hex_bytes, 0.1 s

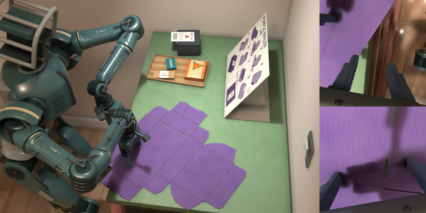R -146 1375 1068, 11 99 -3, -30 0 -95, 107. L -212 1360 1200, 32 94 -11, -90 34 27, 46. Base. Camera 1391, -2 72 69, 100 3 0

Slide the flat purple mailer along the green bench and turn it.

8058037E18008008000707FA8027FE80080981B93F800800800
